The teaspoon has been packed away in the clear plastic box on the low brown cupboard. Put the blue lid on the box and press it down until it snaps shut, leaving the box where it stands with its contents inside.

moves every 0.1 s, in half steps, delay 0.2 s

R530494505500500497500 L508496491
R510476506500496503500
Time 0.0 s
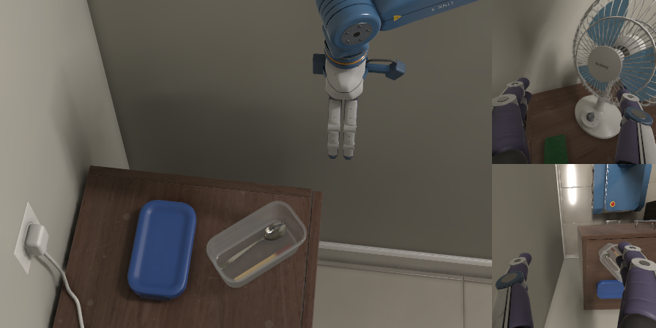C563 R540774411511599500490501401126t500425646i512574647m488574647e617702425 L494764242415523548549501587126t500575645i512426647m488426647e560684168

R515498495502488501500
R495500488505472504500
R469504481509454505500
R444512473512442505500
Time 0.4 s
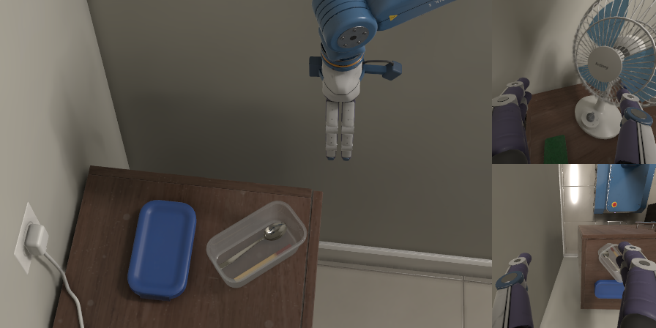C563 R535772410507600503500503400126t500425646i512574647m488574647e610682422 L494765242415523548549501587126t500575645i512426647m488426647e560685169

R428518464514440502500
R421522460517438502500
R421526460517438499500
R421530463518440497500
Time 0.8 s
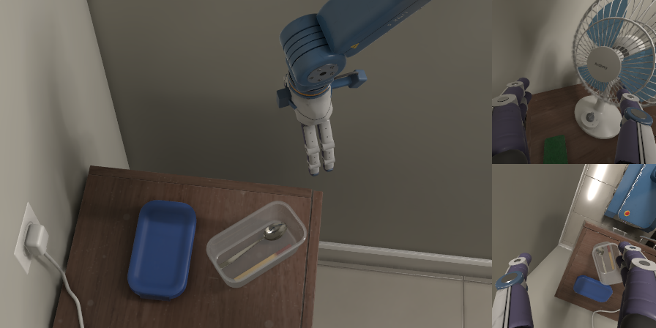C563 R518775404502599516542514410126t500425646i512574647m488574647e579659399 L493765242415524548549501587126t500575645i512426647m488426647e560685169

R418532463520440496500
R421532463518440494500
R424532463519442493500
R438530468518450492500
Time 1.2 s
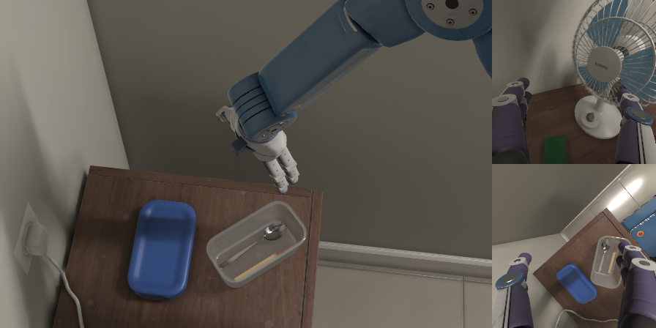C563 R500782396496595529577522439126t500425646i512574647m488574647e556660375 L494764242415524548549501587126t500575645i512426647m488426647e560685169

R457522476514462493500
R475514486510476495500
R491506495507488498500
R500500500503494500500
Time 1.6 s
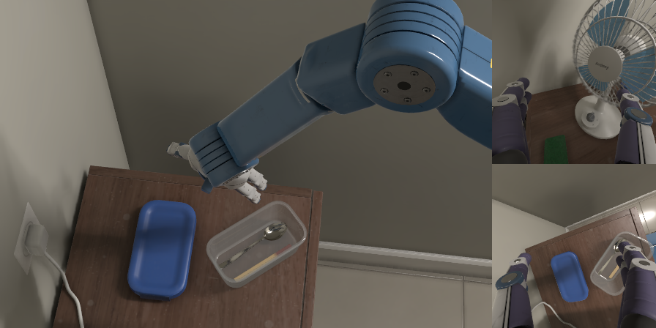C563 R488787391492592538592522466126t500425646i512574647m488574647e547667362 L493765242415524548549501587126t500575645i512426647m488426647e560685169

hold
hold
hold
hold
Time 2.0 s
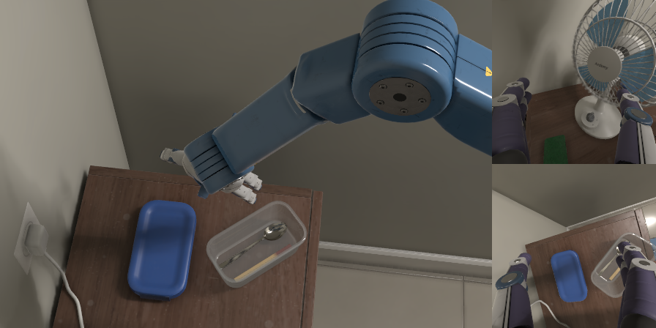C563 R487787391491592538593522469126t500425646i512574647m488574647e547668362 L494765242415524548549501587126t500575645i512426647m488426647e560685169

hold
hold
R509498502
R509496502
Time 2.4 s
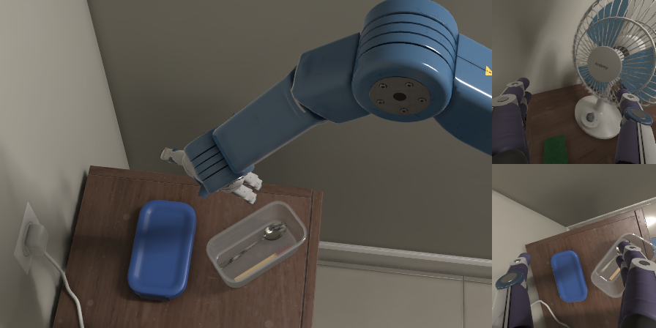C563 R487787391491592538593522469126t500425646i512574647m488574647e547668362 L494765242415524548549501587126t500575645i512426647m488426647e560685169

hold
hold
hold
R500500497504492498500
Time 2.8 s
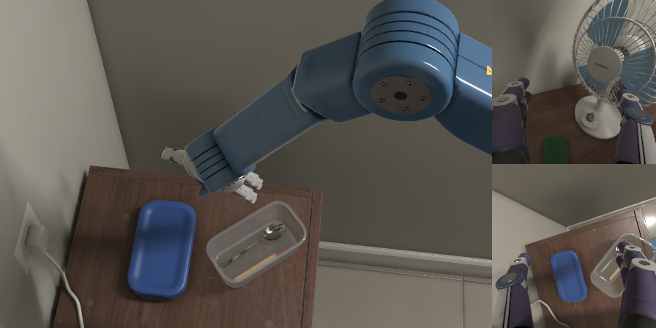C563 R487787391491592538593522469126t500425646i512574647m488574647e547668362 L494765242415524548549501587126t500575645i512426647m488426647e560685169

R488504492510484495500
R469512484516472490500
R456522475520464486500
R451532471523458483500
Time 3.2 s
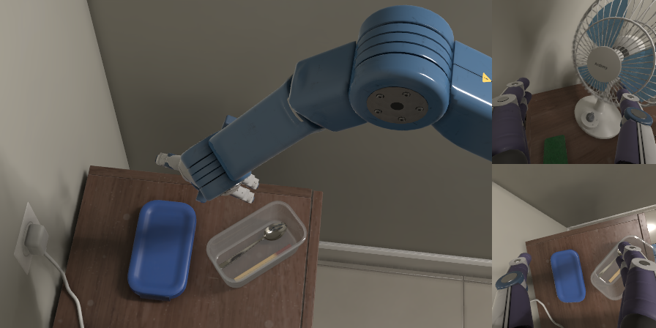C563 R483788389490590543596519481126t500425646i512574647m488574647e544671357 L494764242415524548549501587126t500575645i512426647m488426647e560685169

R451538471524456484500
R460538476522458487500
R470536479519462487500
R481534486515472492500
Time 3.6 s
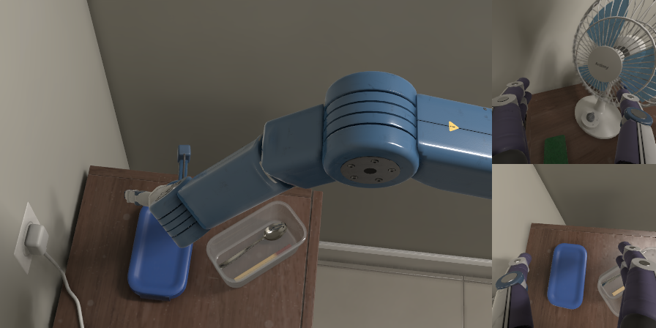C563 R472796383486583554599507515126t500425646i512574647m488574647e538685348 L493765242415524548549501587126t500575645i512426647m488426647e560685169

R491534492510482495500
R498524496
R503512500
hold
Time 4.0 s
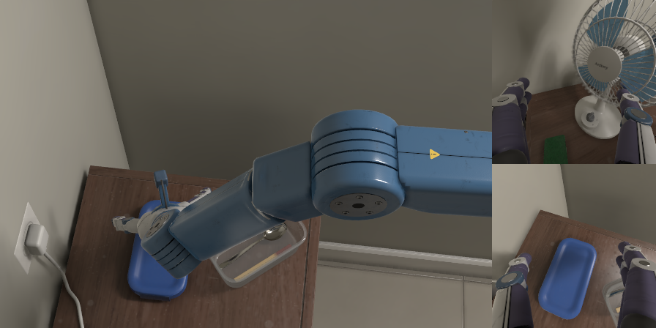C563 R468803381483580557596500529126t500425646i512574647m488574647e536695345 L494765242415524548549501587126t500575645i512426647m488426647e560685169

hold
hold
hold
hold
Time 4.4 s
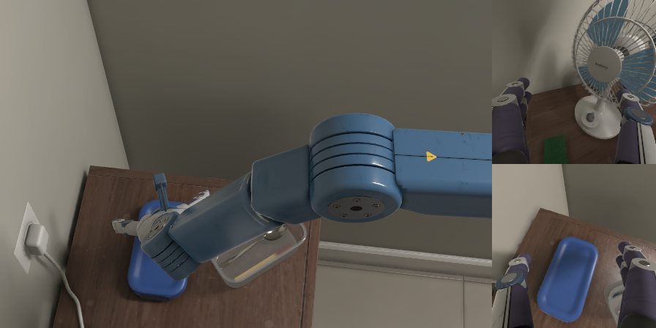C563 R468804381483580557596500529126t500425646i512574647m488574647e536695345 L494764242415523548549501587126t500575645i512426647m488426647e560685169

R506510500502500501500
R506524500
R507536498
R508544499
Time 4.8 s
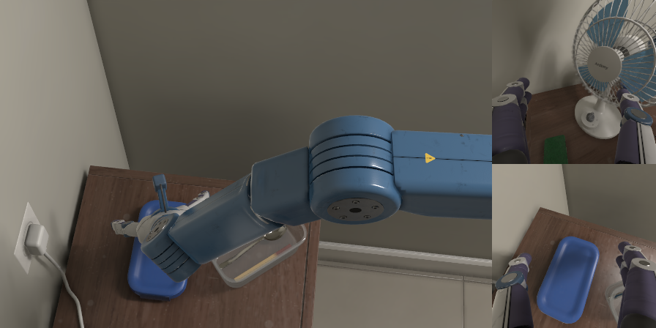C563 R467807381483580557596500529126t500425646i512574647m488574647e536698345 L494765242415524548549501587126t500575645i512426647m488426647e560685169

R510548501
R513546501
R514542499501500498500
R514532499
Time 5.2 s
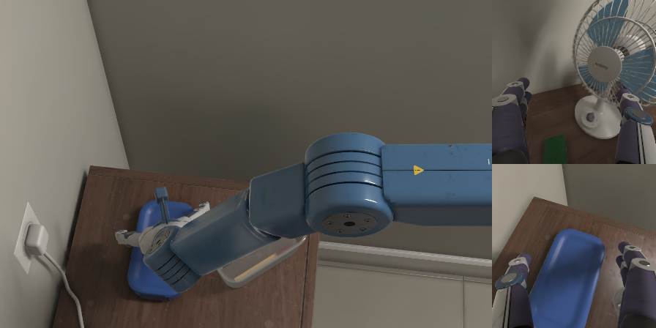C563 R468818381483580557596500529126t500425646i512574647m488574647e536709346 L494765242415524548549501587126t500575645i512426647m488426647e560685169

R513518501
R514506502
R516500500
hold
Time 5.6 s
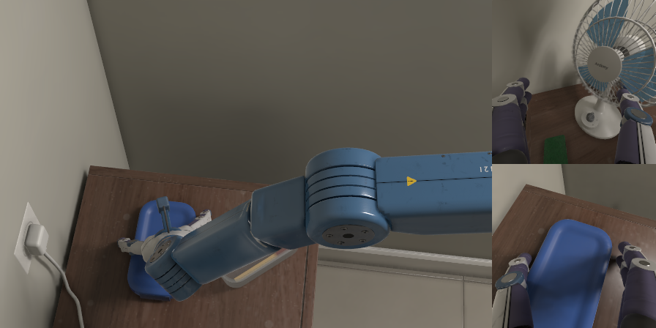C563 R467823381483580558596499529126t500425646i512574647m488574647e536715346 L494765242415524548549501587126t500575645i512426647m488426647e560685169

hold
hold
hold
R518496500t500512500i500488500m500488500
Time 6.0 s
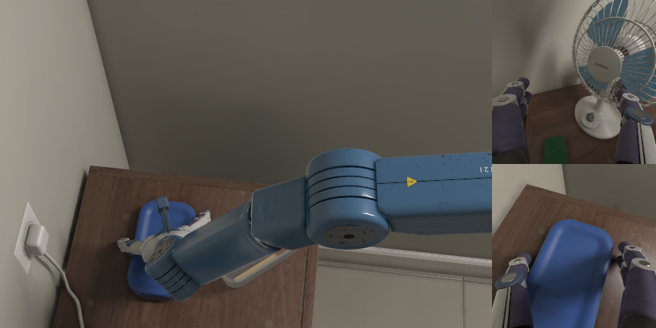C563 R467823381483580558596499529126t500425646i512574647m488574647e536715346 L494765242415523548549501587126t500575645i512426647m488426647e560685169

R517494502
Rt500511500i500489500m500488500
Rt500507499i500490499m500489500
Rt500506500i500489500m500488500
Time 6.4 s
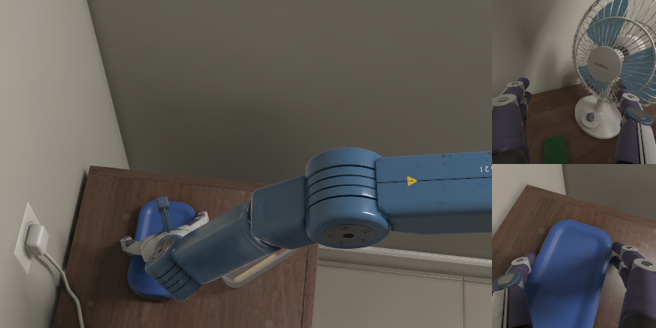C563 R467823381483580558596499529108t500437646i512562647m488563647e536715346 L494765242415524548549501587126t500575645i512426647m488426647e560685169

Ri500500499m500488500
Rt500495500i500499500m500499500
Rt500508502i500492501m500494501
Rt500521502i500482501m500485501
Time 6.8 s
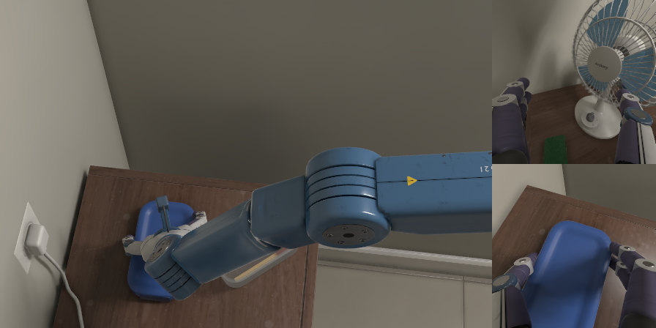C563 R467823381483580558596500529103t500437645i512558646m488557646e536715346 L494765242415524548549501587126t500575645i512426647m488426647e560685169

Rt500533501i500476501m500478501
Rt500529501m500477501
Rt500528499i500474499m500473499
Ri500473499
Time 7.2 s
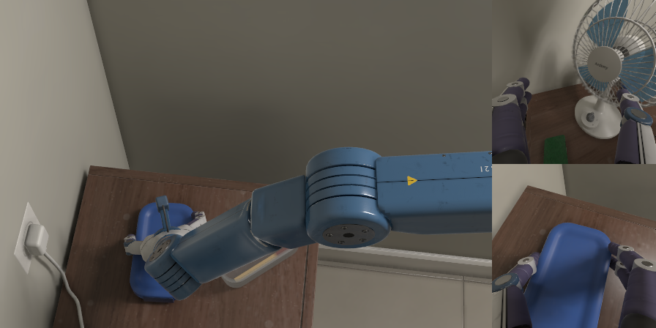C563 R467822381483580558596500529096t500443646i512556647m488556646e536714346 L494764242415523548549501587126t500575645i512426647m488426647e560685169

hold
Ri500476499
hold
R518496500
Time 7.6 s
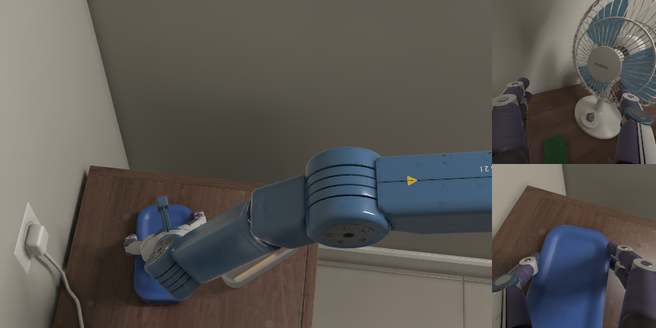C563 R467822381483580558596500529092t500444646i512553647m488555646e536714346 L494764242415524548549501587126t500575645i512426647m488426647e560685169

R516482500
R511462499502500501500
R517432496
R528408492
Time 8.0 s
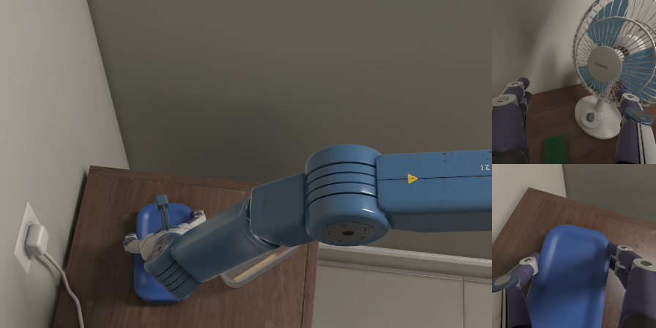C563 R467819381482580558596500529092t500444646i512553647m488555646e536711346 L493765242415524548549501587126t500575645i512426647m488426647e560685169

R548402484500500500500
R568408477500498500500
R576434473500484500500
R576462476500466500500
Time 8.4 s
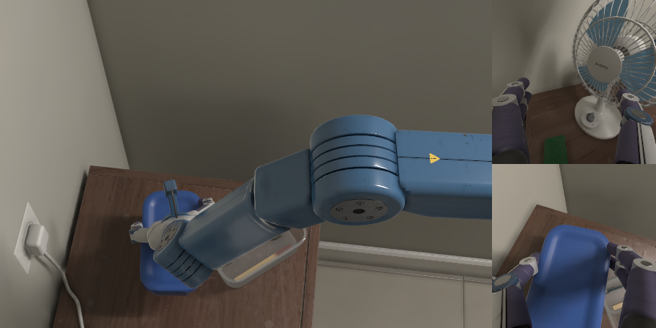C563 R475800378482580557595500530092t500444646i512553647m488555646e538686342 L493765242415523548549501587126t500575645i512426647m488426647e560685169

R560482486498452499500
R543492493497444497500
R535500496497440497500
R531502498497440497500
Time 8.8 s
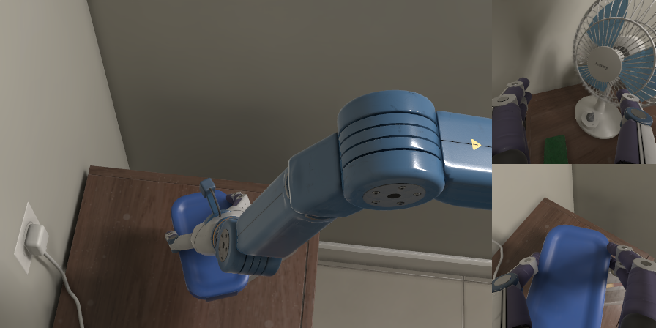C563 R486795374465581547581501559092t500444646i512553647m488555646e543672341 L494765242415523548549501587126t500575645i512426647m488426647e560685169

R528500498497438500500
R527500497497436500500
R525502495496436499500
R524504497496434499500
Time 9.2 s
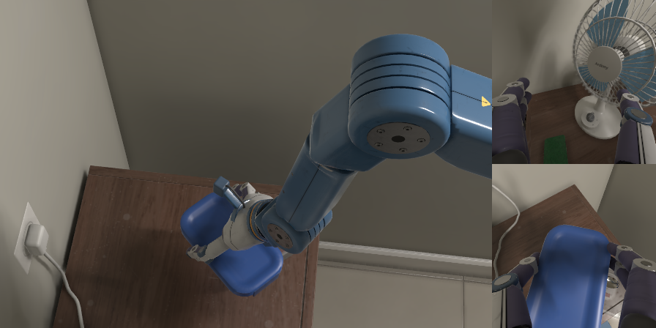C563 R490795372448582525546502589092t500444646i512553647m488555646e546668356 L494765242415523548549501587126t500575645i512426647m488426647e560685169

R524504500496436499500
R524502500496436499500
R521500500496440499500
R521500500496446499500
